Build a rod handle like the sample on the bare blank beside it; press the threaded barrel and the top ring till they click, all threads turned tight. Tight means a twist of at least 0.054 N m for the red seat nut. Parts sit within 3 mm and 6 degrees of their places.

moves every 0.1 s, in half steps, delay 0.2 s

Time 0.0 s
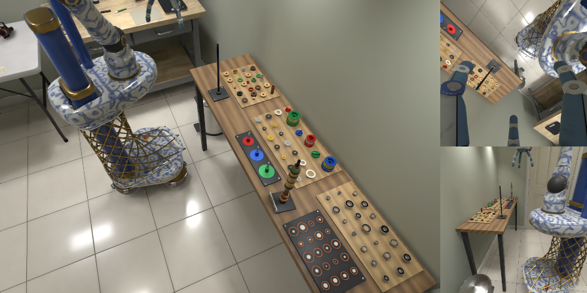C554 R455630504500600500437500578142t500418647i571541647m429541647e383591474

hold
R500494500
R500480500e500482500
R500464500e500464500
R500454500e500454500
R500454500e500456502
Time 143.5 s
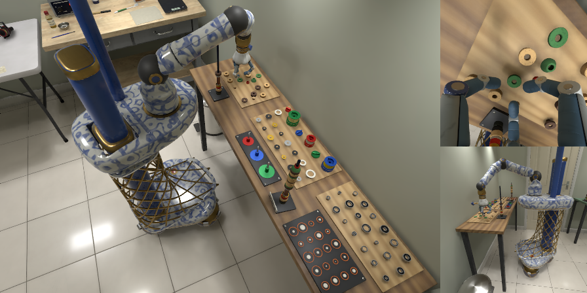C554 R531731542500600500548500412041t500467637i522513632m477513632e518621478

R500500500t500500499i498498499m502499499
Rt500502499i501500500m500500501
R500502500i501500500
R501514498t500502500m499500501
R501530498
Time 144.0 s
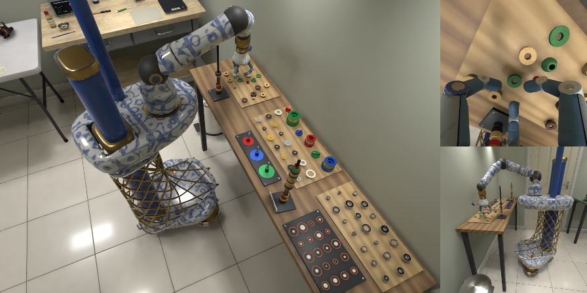C554 R531731542500600500548500412039t500470633i523513632m477513632e518620478

R501538498
R500536500
R498526499
R498520499
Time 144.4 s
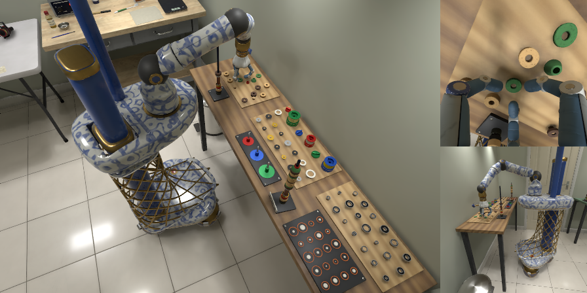C554 R531736542500600500548500412039t500472633i524514632m476514633e518624479

hold
hold
R502500501t500503500i498499501m502499500e504504493
R502494501t500508500i493496501m507496500
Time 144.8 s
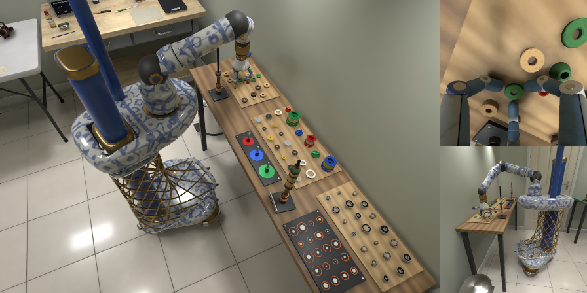C554 R531740542500600500548500412039t500472632i524514632m476514632e519626481

Rt500505500i495497500m505497500
Rt500501499i497498498m503498498
Rt500502498i496498497m504498497
Rt500502500i496498500m504498500
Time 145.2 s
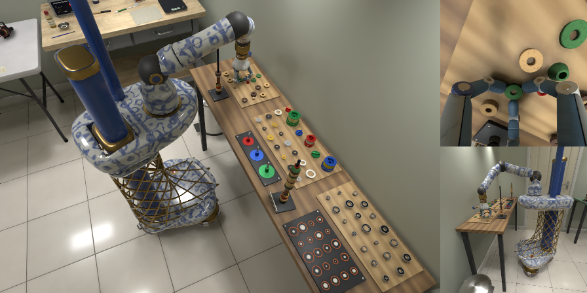C554 R531739542500600500548500412028t500478633i520511633m481511632e519626480

Rt500503501m503499502
Rt500499500i500500501m500500501
Rt500501498i497498497m503499497
R500500500i497498497
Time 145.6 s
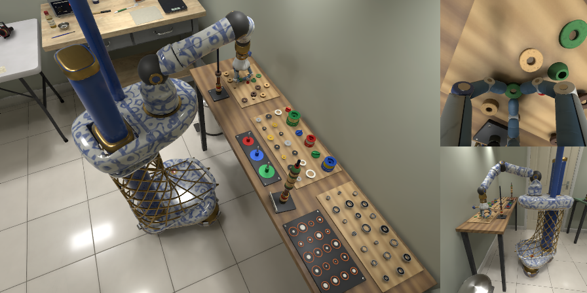C554 R531739542500600500548500412025t500479632i518510632m483510632e519626480

R500488500t500501499m503499498
R498472499t500501500i499499500m501499500
R497452496500498500500
R494440495500496500500t500503499i497499499m502498499
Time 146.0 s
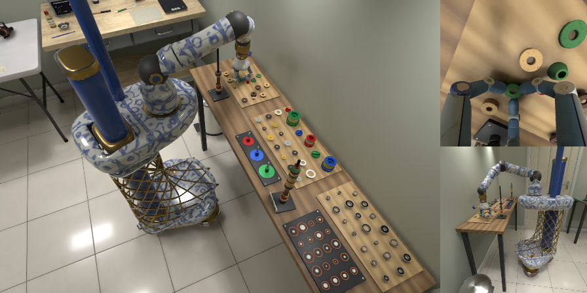C554 R531738542500600500548500412025t500478631i518510631m483510631e519625479

R487426491500492500500t500503499m503498499e490452472
R481414485500488500500i497498499e487444464
R475404478499484502500t500503499e480436460
R468398474499480502500m504497498e473432457
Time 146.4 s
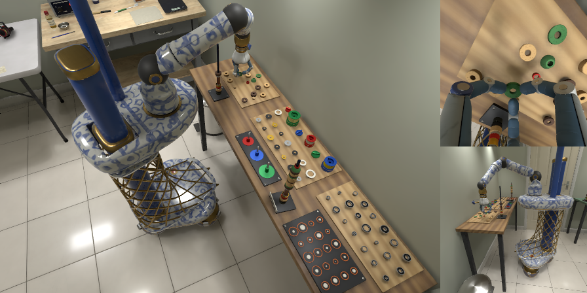C554 R530726541500600500551500414025t500479632i517510632m483510632e517616476

R466398473499476502500e470436453
R467398472499474502500e467440451
R468398470499474502500e465442450
R468398470499474502500e462446451
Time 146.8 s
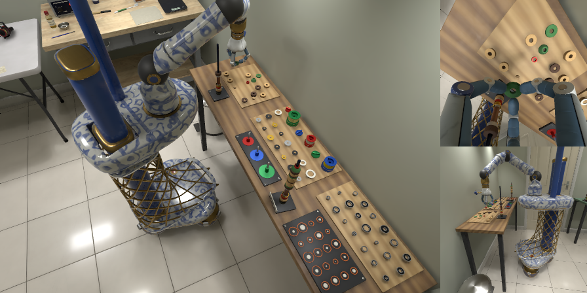C554 R524705536500600501563500422025t500479632i517510632m483510632e511602466

R469398473499474502500e461450455
R466398473499476502500e458454455
R464398474499476502500e455458456
R460400472499476502500e453462460
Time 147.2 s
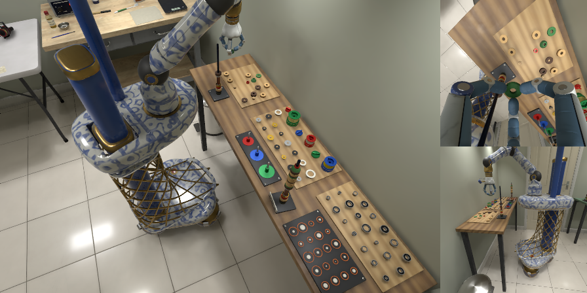C554 R517684530500600501576500435025t500478632i517510632m483510632e503590456

R460406472499478502500e452466462
R460414472499480502500e456472463
R464434470499484502500e464478465
R468458470499488502500e475486466
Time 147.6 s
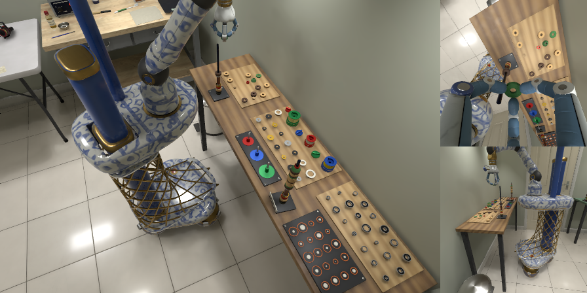C554 R509663524501600501586500449025t500478632i517510632m483510632e492581446

R482490475499492502500
R494514481
R502518488
R502512492
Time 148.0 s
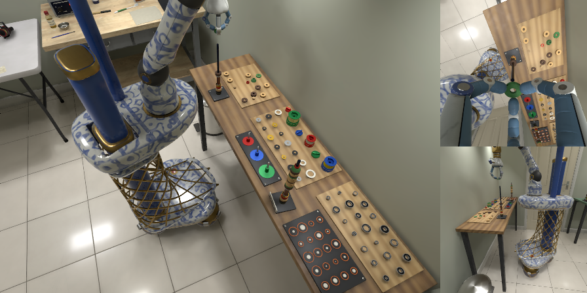C554 R502654518500600501590500457025t500478632i517510632m483510632e486578439

R500506496
hold
hold
hold
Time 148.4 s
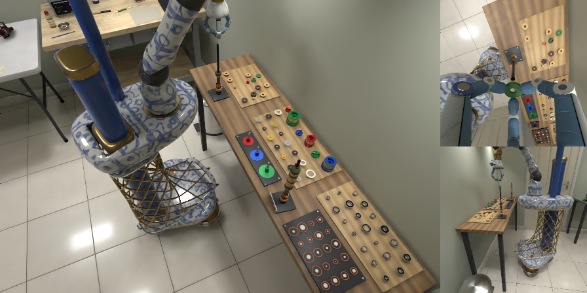C554 R502657516500600500591500458025t500478632i517510632m483510632e486578438

R500516500
R500532500
R500538500
R500534500
R501524498
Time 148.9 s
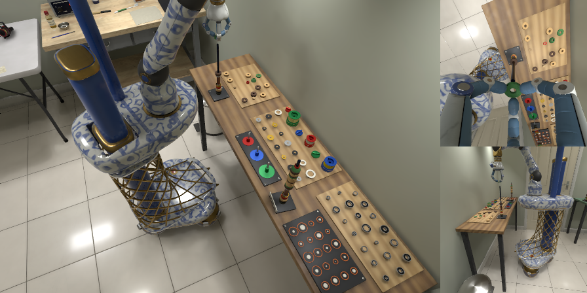C554 R502659516500600500591500458025t500478632i517510632m483510632e487578439

R500516500e509506500
R498512499
R500510500
R500506500
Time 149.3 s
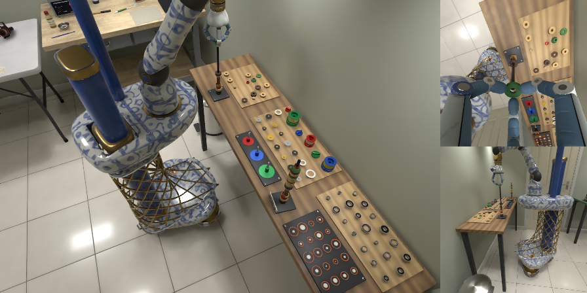C554 R502665516500600500591500458025t500478632i517510632m483510632e489579440

hold
hold
hold
R497510501497500496500
R494522503497500494500
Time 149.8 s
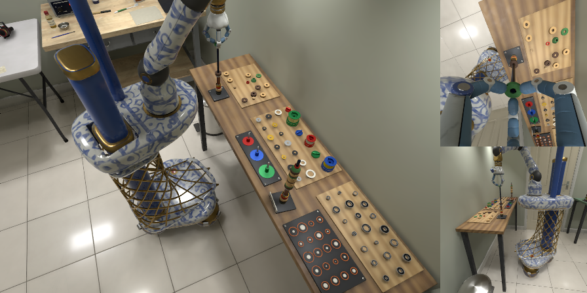C554 R502667516500600500591500458025t500479632i517510632m482509632e489579440

R490526506494500490500
R487522507494500486500t500503498m503497498
R486520506493500483500t500502499i496497497m505498497
R486520506493500483500
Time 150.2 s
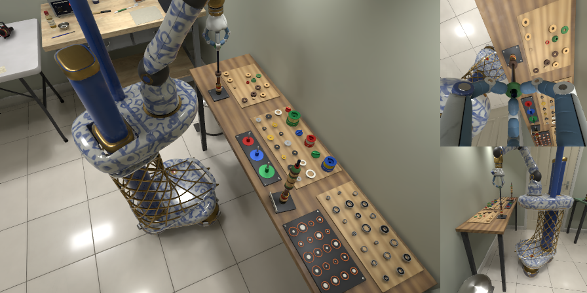C554 R502671516504600498590495458025t500480632i518510633m482510633e488578443

R488522505492500480500e481490540
R491522504491500479500e484492544
R491524504490500477500m506495496e487496547
R491528504488500476500
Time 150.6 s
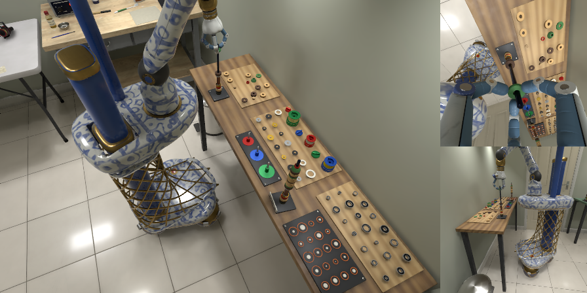C554 R500675517517598492589481458027t500482631i520512633m480513634e483575451

R494538503490498477500
R494552503491498479500i493496496
R495572502494500486500
R495588502e548546559
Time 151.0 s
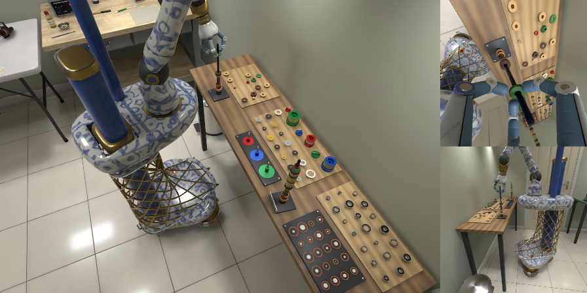C554 R500681517533593484584463461027t500482631i521511634m479512634e482576461

R495584502e549548548
R495570502
R495552502
R495536502
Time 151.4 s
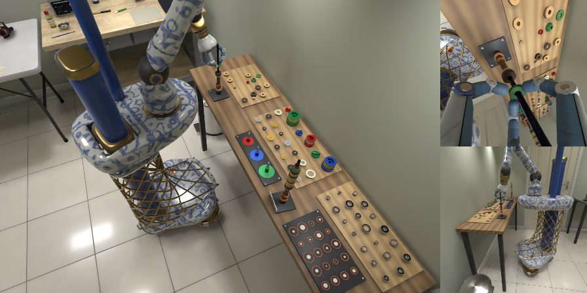C554 R500696517539590481582457462027t500482631i521512634m479512634e490584473

R495518502
hold
hold
hold
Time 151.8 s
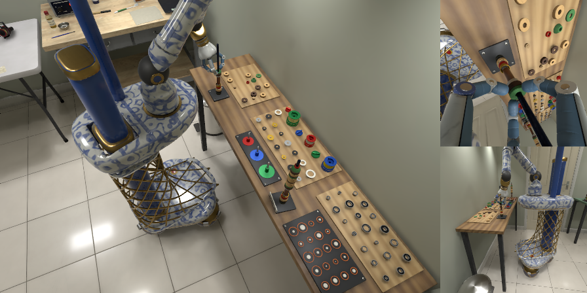C554 R500705517539590482582457462028t500482631i521511634m479511634e494588478

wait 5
Rt500496504i495499500m504499500
Rt500481514i509507511m490507511
Rt500460518i531519516m468519516
Rt500448511i542525511m458525511
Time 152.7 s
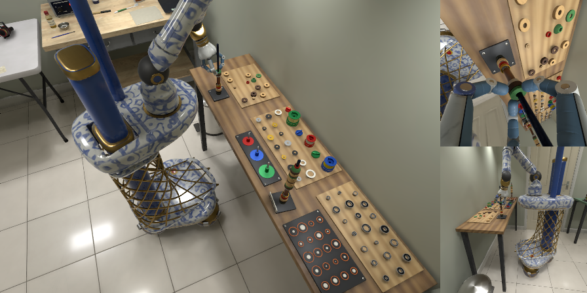C554 R500705517539590482582457462028t500482631i521511634m479511634e494588478

Rt500458502i538522502m462522502
Rt500476497
Rt500489498i511506497m489506497
hold
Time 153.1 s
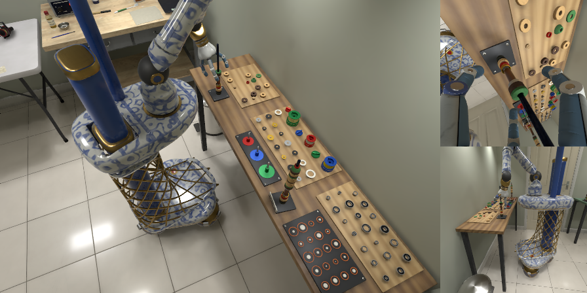C554 R499706517539590482582457462124t500429649i560535649m440535649e494589478

hold
R488498505t500502500i499500500m501500500
R475494514t500510500i494497500m506497500
R467488528t500512500i489494500m511494500
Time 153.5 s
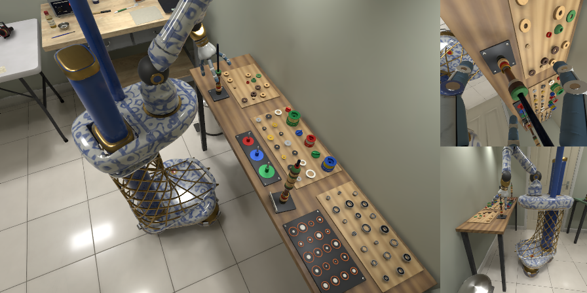C554 R499706517539590482582457462142t500418647i570540647m429540646e494589478

R469480542501502503500t500511500i490494500m510494500e496508521
R483476563502504505500t500507500i491494500m510495500e505514521
R501474580504504509500t500506500i490494500m510494500e512520520
R526488588509500518500t500505500i490494500m510494500e528532510
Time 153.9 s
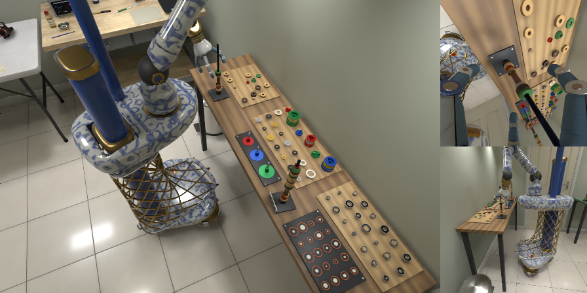C554 R493703523538591482582458461124t500430647i560535647m439535647e492589482

R550508581512496524500t500505500i490495500m510494500e549542496
R571536553516494531500t500507500i490495500m510494500e566554478
R578558527517494532500t500508500i490494500m510494500e576562463
R578570507516496529500t500509500i490494500m510494500e575570456
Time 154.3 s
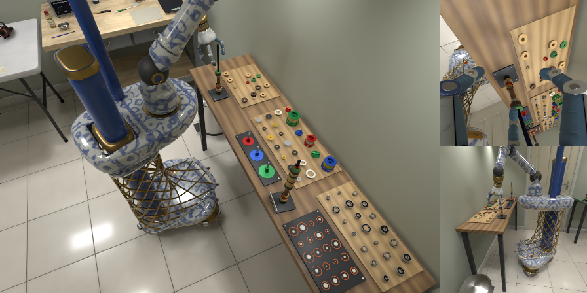C554 R498701540527595486586470459101t500437647i549528647m451528647e498596484

R571574499516500526500t500509500i490494500m510494500
R552572491512502520500t500508500i490494500m511494500
R534562486507502513500t500508500i489494500m511494500
R517548484503502506500t500511500i490494500m510494500
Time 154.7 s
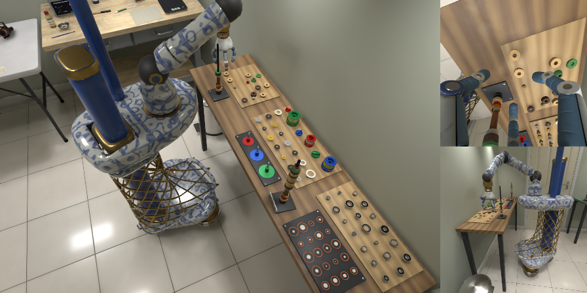C554 R511713544508600495591491459079t500446647i539522647m461522647e513610477

R507536483t500512500i495497500m505497500
R500522487t500513500i496498500m504498500
R500512491t500506499i498499499
Rt500504499i493496498m507496498e505506496
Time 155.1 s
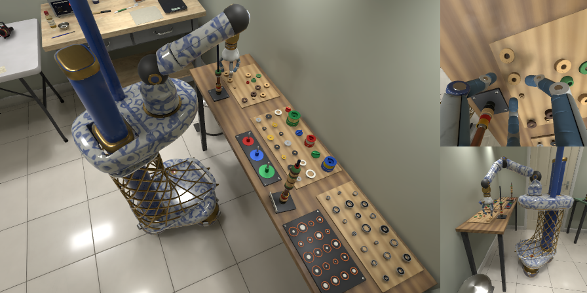C554 R517725541499600500591500458053t500458647i527515647m473515647e518617474

Rt500503500i499500500m501500500
Rt500503499i498499499m502499499
Rt500508498i493496497m507496497
R500502500t500501500i501500500m499501500
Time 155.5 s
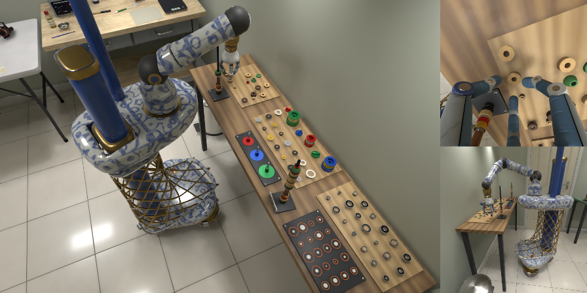C554 R517727540500600500591500458038t500468646i522513646m479512646e519618473

R502514501t500503499i497498499m503498499
R502528501t500499501i505503502m494503502
R502534501
R500532500
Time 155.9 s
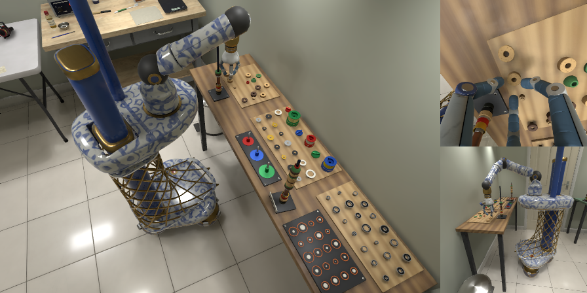C554 R517728540500600500591500458033t500473646i520511645m480512645e519619474

R500526500
R500518500
hold
hold
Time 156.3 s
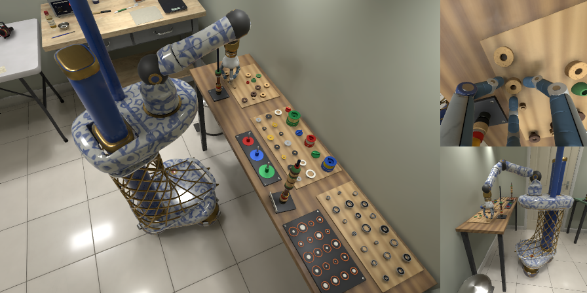C554 R518735540499600500591500458039t500472646i523514646m476514647e519623476

hold
Rt500505500i496497500m505497500
Rt500510500i491495500m510495500
R500498500t500511500i490494500m511494500
Rt500511500i490494500m511494500
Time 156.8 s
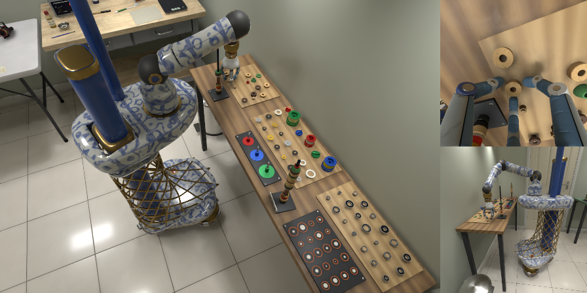C554 R518736540500600500591500458038t500473646i523513646m476513647e519623476

Rt500502498i497498497m505497497
R500502500t500505496i491495494m510494493
Rt500510494i486492491m515491490
Rm514492492
